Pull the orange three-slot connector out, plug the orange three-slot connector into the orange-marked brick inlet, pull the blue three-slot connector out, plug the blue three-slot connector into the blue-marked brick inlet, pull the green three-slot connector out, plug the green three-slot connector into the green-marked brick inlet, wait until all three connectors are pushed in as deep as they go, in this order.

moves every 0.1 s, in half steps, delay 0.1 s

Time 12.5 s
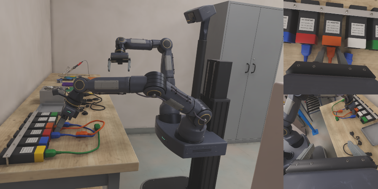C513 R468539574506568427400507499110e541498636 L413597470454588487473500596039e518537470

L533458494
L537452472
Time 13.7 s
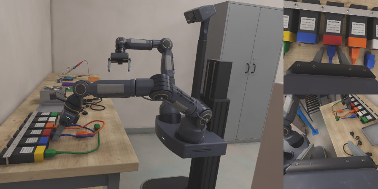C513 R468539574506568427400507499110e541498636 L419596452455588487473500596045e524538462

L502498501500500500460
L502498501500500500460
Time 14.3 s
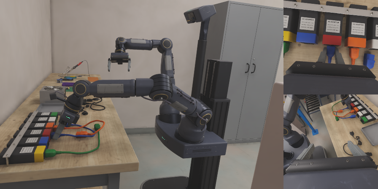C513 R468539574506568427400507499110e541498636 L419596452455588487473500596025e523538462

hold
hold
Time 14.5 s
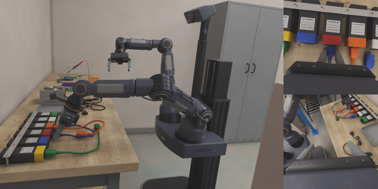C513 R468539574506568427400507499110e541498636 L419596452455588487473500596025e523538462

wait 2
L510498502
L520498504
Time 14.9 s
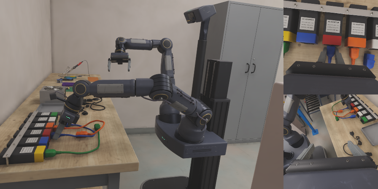C513 R468539574506568427400507499110e541498636 L419596452455588487473500596025e524538462

L533498509
L546496510
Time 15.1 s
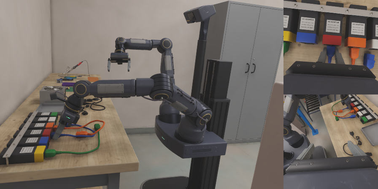C513 R467540574506568427400507499110e541498636 L419597452454588487473500596025e526536461

L546486499501500496500
L529476477
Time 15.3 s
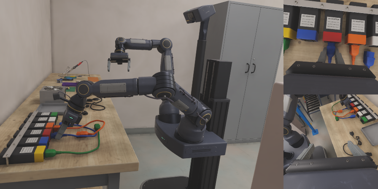C513 R468539574506568427400507499110e541498636 L424596453455588487473500596025e530533460

L517480451
L519490432
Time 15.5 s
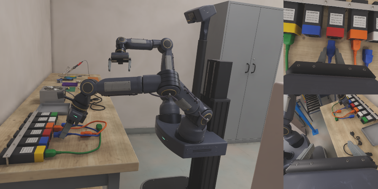C513 R468539574506568427400507498110e541498636 L426594451455588487473500596025e531533459

L519504430
L514512443
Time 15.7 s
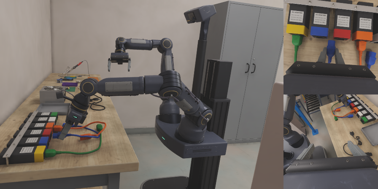C513 R468539574506568427400507499110e541498636 L428593442455588488473500596025e533535455

L507514466
L502512484
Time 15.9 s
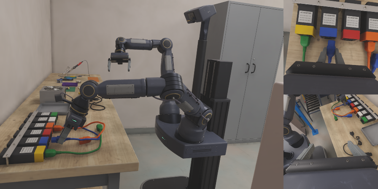C513 R468539574506568427400507499110e541498636 L429595437455588488473500596025e533537454

L500506496
hold
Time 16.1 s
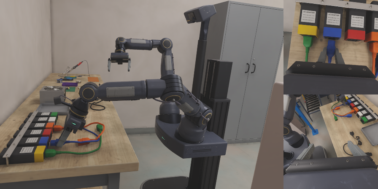C513 R468539574506568427400507499110e541498636 L429596436455588488473500596025e533537454

hold
hold
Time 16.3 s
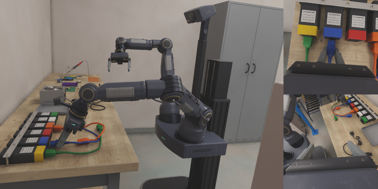C513 R468539574506568427400507499110e541498636 L429596436455588488473500596025e533537454

hold
hold
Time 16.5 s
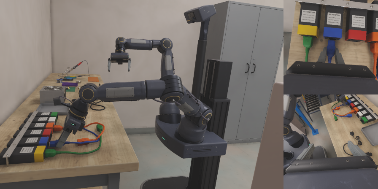C513 R468539574506568427400507499110e541498636 L429596436455588488473500596025e533537454

hold
L503498503
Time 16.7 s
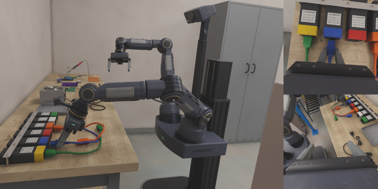C513 R468539574506568427400507499110e541498636 L429596436455588488473500596025e533537454

hold
hold
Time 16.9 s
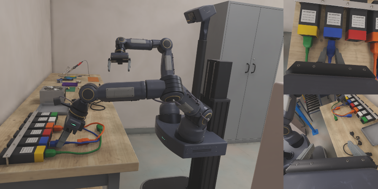C513 R468539574506568427400507499110e541498636 L429596436455588488473500596025e533537454

hold
L498498499
L494498498500498500500
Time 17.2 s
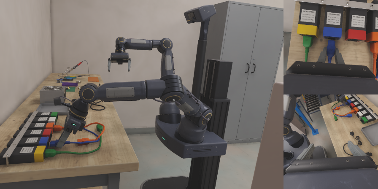C513 R468539574506568427400507499110e541498636 L429596436455588488473500596025e533537454

L488498497
L484498498
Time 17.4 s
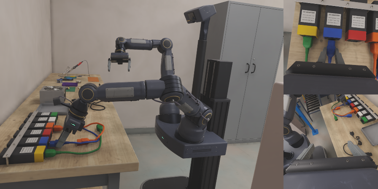C513 R468539574506568427400507499110e541498636 L428596435455588487472500596025e532538454

L482498497
L483498495
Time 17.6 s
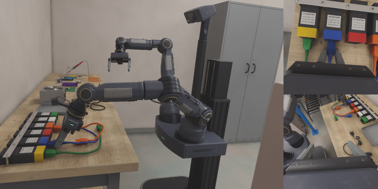C513 R468539574506568427400507499110e541498636 L426596435455588487472500596025e530540455

L479498494
L475498492
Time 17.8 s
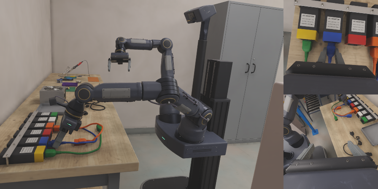C513 R468539574506568427400507499110e541498636 L425596435456589488472500596025e527541456

L475498492
L471498491
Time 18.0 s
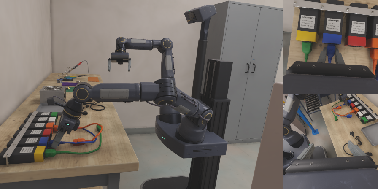C513 R468539574506568427400507499110e541498636 L424596435457589488473500596025e525543457

L477498493
hold
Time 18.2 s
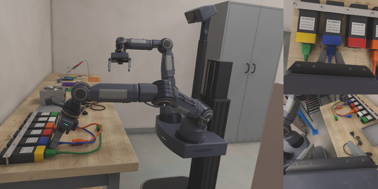C513 R468539574506568427400507499110e540498636 L423596434458590488473500596025e524544458

L489498496
L498498499
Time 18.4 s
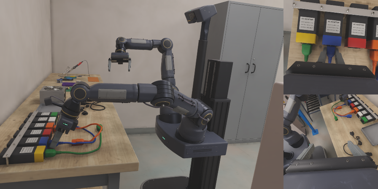C513 R468539574506568427400507499110e540498636 L423596434458590488473500596025e525544457

L504498500
L507498503
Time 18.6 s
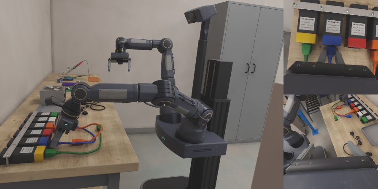C513 R468539574506568427400507499110e540498636 L423596434456589488473500596025e526542456

hold
hold
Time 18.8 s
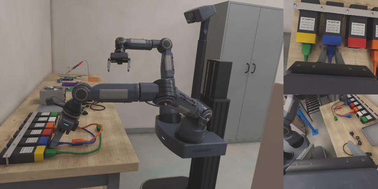C513 R467540574506568427400507499110e541498636 L423597434455588487473500596025e527541456

hold
hold
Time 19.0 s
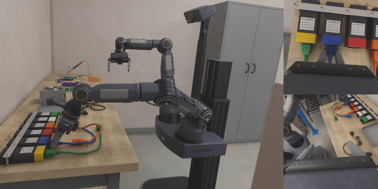C513 R468539574506568427400507499110e541498636 L423597434455588487473500596025e527541456

L504498501500500500500
L501498503
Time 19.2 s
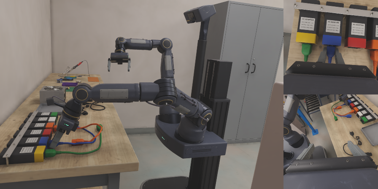C513 R468539574506568427400507499110e541498636 L423597434455588487473500596025e527541456

hold
hold
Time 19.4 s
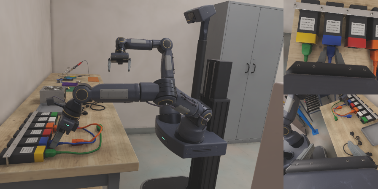C513 R468539574506568427400507499110e541498636 L423597434455588487473500596025e527542456

L502498501
hold
hold
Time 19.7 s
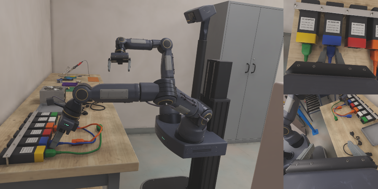C513 R468539574506568427400507499110e541498636 L423597434455588487473500596025e527542456

hold
L502498501500500500515
L502498501500500500512
hold
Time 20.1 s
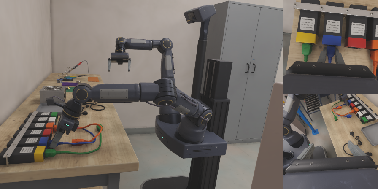C513 R468539574506568427400507499110e541498636 L423597434455588487473500596029e527542456

hold
L502498501500500500505
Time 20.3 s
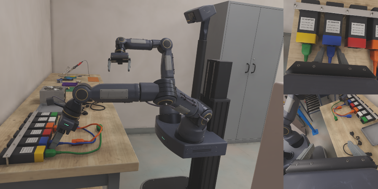C513 R468539574506568427400507499110e541498636 L423597434455588487473500596039e527542456

L509488504
L519474506
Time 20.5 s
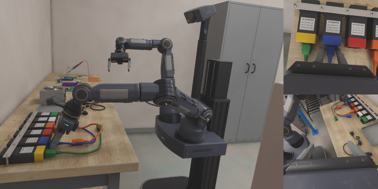C513 R468539574506568427400507499110e541498636 L424596435455588487473500596037e527541456

L529458492
L537452472
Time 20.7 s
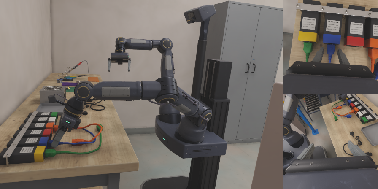C513 R468539574506568427400507499110e541498636 L426592434455588487472500596045e530538455

L535464445
L528486421500502500500
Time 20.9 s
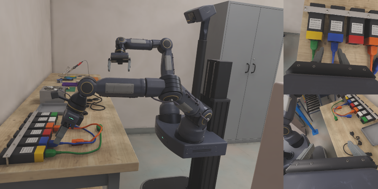C513 R468539574506568427400507499110e541498636 L430588429455588487472500596045e533537454

L511516425
L496534445
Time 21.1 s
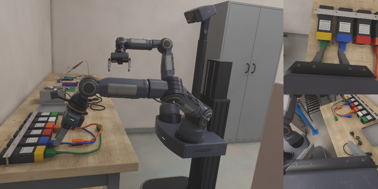C513 R468539574506568427400507499110e541498636 L432589420455588487473500596045e533541452

L484540474
L484536487
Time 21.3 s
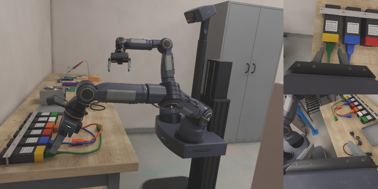C513 R468539574506568427400507499110e541498636 L430593417455588488473500596045e530545452

L489522496
hold
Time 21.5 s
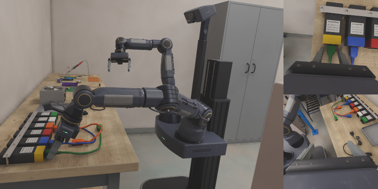C513 R468539574506568427400507499110e541498636 L429596416455588488473500596045e528547452

hold
L501498503500500500460
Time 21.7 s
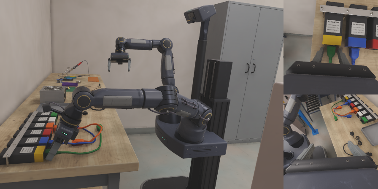C513 R468539574506568427400507499110e541498636 L428596416455588487473500596045e528547452

L502498501500500500460
L501498503500500500460
hold
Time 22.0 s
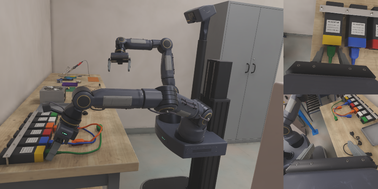C513 R468539574506568427400507499110e541498636 L428596416455588487473500596043e528547452

L502498501500500500460
L502498501500500500472
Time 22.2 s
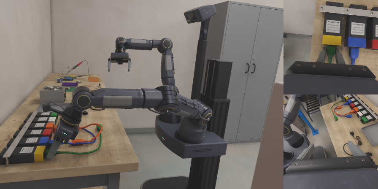C513 R468539574506568427400507499110e541498636 L428596416455588488473500596025e528547452

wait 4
L512498503
L521498506
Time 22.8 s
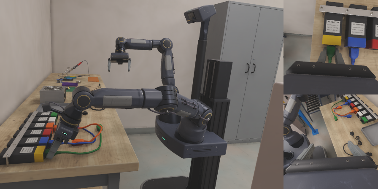C513 R468539574506568427400507499110e541498636 L428596416455588488473500596025e529547452

L535498510
L544494513
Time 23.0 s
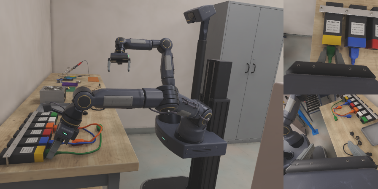C513 R467540574506568427400507499110e541498636 L429597417454588487473500596025e532545450

L537474515
L512456518
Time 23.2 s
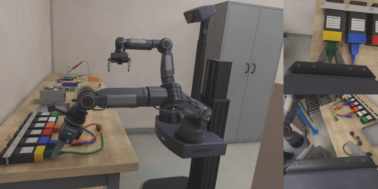C513 R468539574506568427400507499110e541498636 L434596418455588487473500596025e536541449

L493458545
L483468575
